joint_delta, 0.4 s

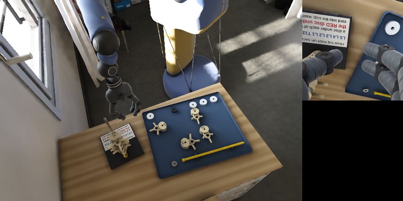R joints 43 132 -68 109 -52 20 11, 259 -915 146, 19 -6 -98, 31 95 0, 31, tips 0 -28 176, 15 26 178, -15 27 178. Torso joints 504. Base. Camera 742 -1154 935, -46 37 -81, 74 67 -11

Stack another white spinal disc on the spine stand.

R447447545573445455575486t500509499i500492499m500493499 B500500500
